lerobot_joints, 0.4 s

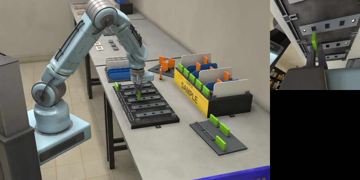R joints 61 33 49 123 -51 48 -56, 437 -160 90, 0 0 -100, 85 -52 0, 7. Torso joints 468. Base. Camera -619 -1114 765, 67 61 -42, 67 -74 -1
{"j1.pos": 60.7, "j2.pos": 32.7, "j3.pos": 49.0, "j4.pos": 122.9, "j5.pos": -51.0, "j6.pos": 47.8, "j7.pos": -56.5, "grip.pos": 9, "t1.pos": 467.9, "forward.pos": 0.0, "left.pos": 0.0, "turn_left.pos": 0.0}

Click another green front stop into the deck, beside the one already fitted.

{"j1.pos": 47.0, "j2.pos": 30.4, "j3.pos": 49.9, "j4.pos": 128.1, "j5.pos": -50.2, "j6.pos": 44.4, "j7.pos": -37.7, "grip.pos": 0, "t1.pos": 467.1, "forward.pos": 0.0, "left.pos": 0.0, "turn_left.pos": 0.0}
